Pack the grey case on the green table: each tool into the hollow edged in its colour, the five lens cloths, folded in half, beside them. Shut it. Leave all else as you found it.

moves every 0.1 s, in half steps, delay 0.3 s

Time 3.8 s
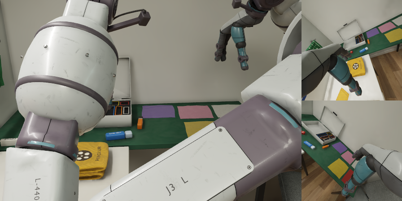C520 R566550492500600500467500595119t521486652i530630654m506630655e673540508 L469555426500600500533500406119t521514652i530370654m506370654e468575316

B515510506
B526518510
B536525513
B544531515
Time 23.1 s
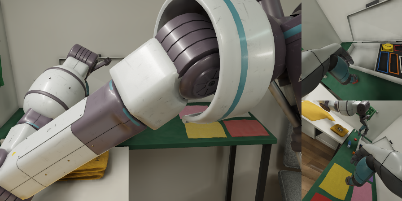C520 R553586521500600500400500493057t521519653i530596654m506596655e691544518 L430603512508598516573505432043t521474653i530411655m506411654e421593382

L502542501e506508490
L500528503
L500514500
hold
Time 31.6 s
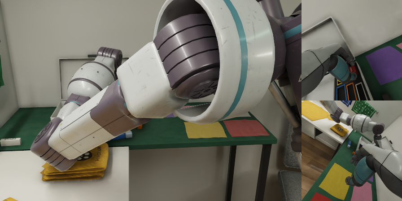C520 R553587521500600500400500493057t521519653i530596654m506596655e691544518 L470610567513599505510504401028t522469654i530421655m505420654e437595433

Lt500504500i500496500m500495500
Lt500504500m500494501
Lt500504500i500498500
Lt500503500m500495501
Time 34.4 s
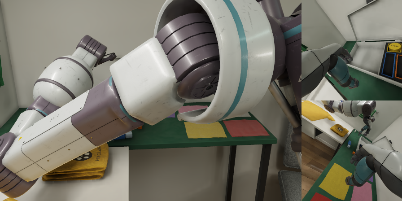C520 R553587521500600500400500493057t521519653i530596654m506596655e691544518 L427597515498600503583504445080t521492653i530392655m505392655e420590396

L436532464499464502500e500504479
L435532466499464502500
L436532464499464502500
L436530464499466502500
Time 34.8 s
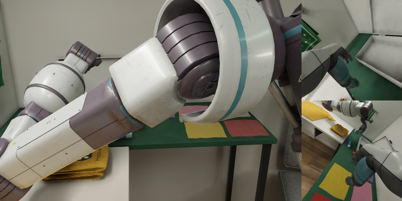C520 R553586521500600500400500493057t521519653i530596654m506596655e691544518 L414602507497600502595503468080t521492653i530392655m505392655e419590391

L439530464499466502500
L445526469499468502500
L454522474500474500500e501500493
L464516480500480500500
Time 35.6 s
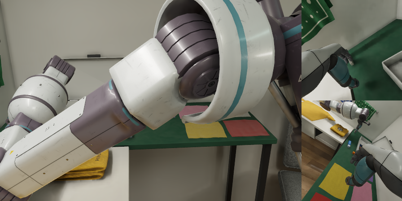C520 R553587521500600500400500493057t521519653i530596654m506596655e691544518 L391613494497600500599503510080t521492653i530392655m505392655e420592386

hold
L493500499
L484500500
L474500499
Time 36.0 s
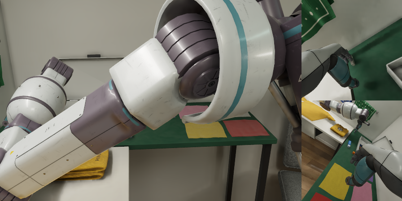C520 R553587521500600500400500493057t521519653i530596654m506596655e691544518 L390614493496600499599504512080t521492653i530392655m505392655e420592386

L469502497
L461502496
L460502495
L459500496
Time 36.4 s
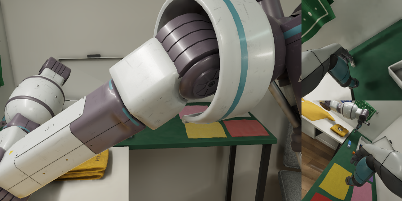C520 R553587521500600500400500493057t521519653i530596654m506596655e691544518 L387614493496600499599504511080t521492653i530392655m505392655e420591385

L459502497
L460504498e492486494
L464508496
L474518497
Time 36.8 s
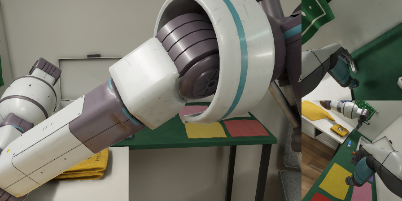C520 R553587521500600500400500493057t521519653i530596654m506596655e691544518 L377614492497600499599503511080t521492653i530392655m505392655e418590384

L488530498
L497528500
L500520500
hold
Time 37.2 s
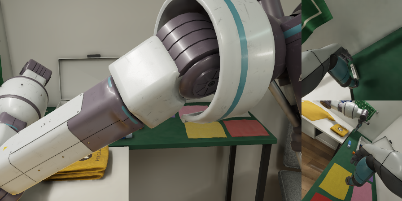C520 R553587521500600500400500493057t521519653i530596654m506596655e691544518 L372618492497600499599503511080t521492653i530392655m505392655e418589383

hold
L500500500
hold
Lt500498500m500502500
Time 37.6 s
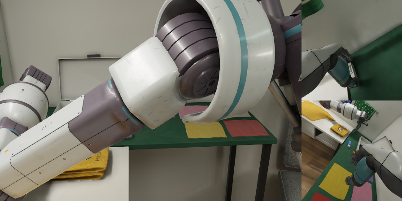C520 R553587521500600500400500493057t521519653i530596654m506596655e691544518 L372620492496600499599504511080t521492653i530392655m505392655e419590383

Lt500495500i500503500m500505500
hold
Lt500496500i500503500m500505500
Lt500496500i500504500m500505500
Lm500505500
Lt500497500i500504500m500505500
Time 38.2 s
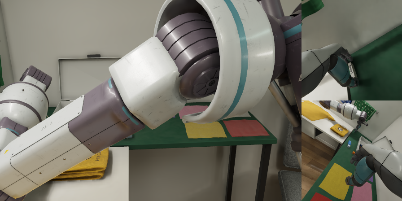C520 R553587521500600500400500493057t521519653i530596654m506596655e691544518 L372620492496600499599504511072t521488653i530394655m505396655e419590383

Lt500497500i500504500m500505500
Lt500501500i500504500m500505500
Li500499500m500505500
Lm500505500
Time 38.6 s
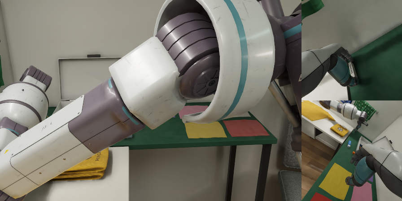C520 R553587521500600500400500493057t521519653i530596654m506596655e691544518 L372620492496600499599504511064t521485653i530398655m506402655e419590383

Lm500505500
Lm500505500
Lm500505500
Lm500505500
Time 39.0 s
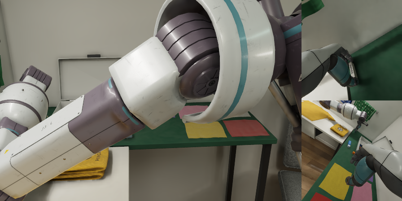C520 R553587521500600500400500493057t521519653i530596654m506596655e691544518 L372620492496600499599504511063t521486653i530398655m505408655e419590383

Lm500505500
Lm500505500
Lm500505500
Lm500506500
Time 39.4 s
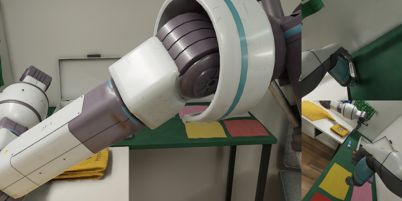C520 R553587521500600500400500493057t521519653i530596654m506596655e691544518 L372620492496600499599504511060t521486653i530398655m506414655e419590383

Lm500506500
Lm500506500
Lm500506500
Lm500506500
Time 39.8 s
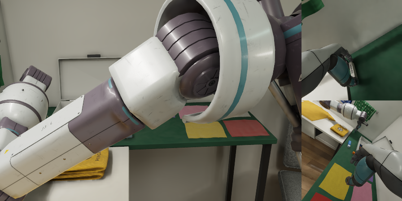C520 R553587521500600500400500493057t521519653i530596654m506596655e691544518 L372620492496600499599504511056t521486653i530398655m506422655e419590383

Lm500506500
Lm500506500
Lm500506500
Lt500494499i500502499m500501499
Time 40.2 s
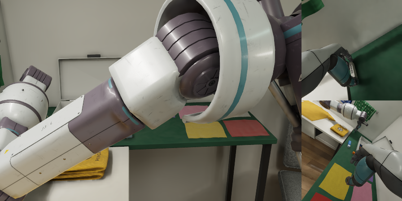C520 R553587521500600500400500493057t521519653i530596654m506596655e691544518 L372620492496600499599504511052t521486653i530398655m506429655e419590383

Lt500490499i500505499m500501498
Lt500497500i499500500m500502500
Lt500496500i500503500m500502500
Lt501493500i500505500m500503500
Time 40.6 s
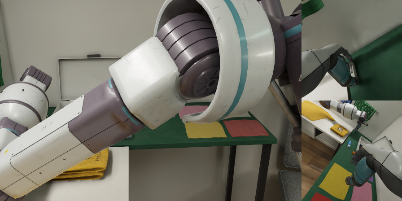C520 R553587521500600500400500493057t521519653i530596654m506596655e691544518 L372620492496600499599504511047t521483653i530398654m506434654e419590383

hold
Lt501493500i500507500m500503500
hold
hold
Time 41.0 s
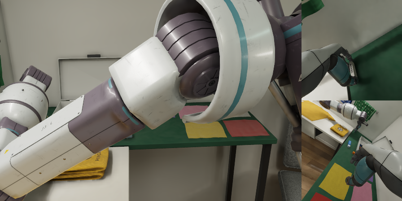C520 R553587521500600500400500493057t521519653i530596654m506596655e691544518 L372620492496600499599504511044t521482653i530398655m505437654e419590383

L502490501t501493499i499506499
L504480501
L516472503
L531474503500504500500
L550480508500510500500
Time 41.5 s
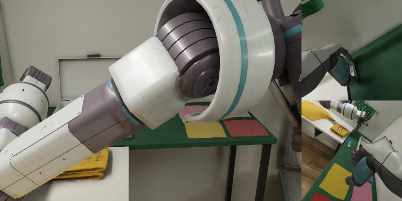C520 R553587521500600500400500493057t521519653i530596654m506596655e691544518 L372619492496600499599504511043t521482653i530398654m505438654e418589383

L565486510500516500500e498500493
L575490513498520499500
L579488514498520499500
L577486517501520498500
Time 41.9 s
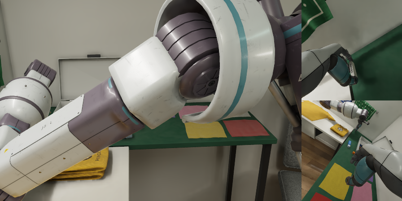C520 R553587521500600500400500493057t521519653i530596654m506596655e691544518 L380615493496600500600504507043t521481653i530398654m505438654e418589383

L573484519501524498500
L567480520498528499500
L563474522498532499500e495490503
L560470525501532498500e493488505
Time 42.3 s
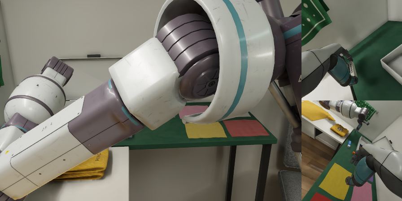C520 R553587521500600500400500493057t521519653i530596654m506596655e691545518 L395612496496600501600504492043t521481653i530398654m505438654e419591383

L562468526501534498500e495490509
L566470527500534497500e497496516
L566468527500534497500e497494519
L565470528500534500500
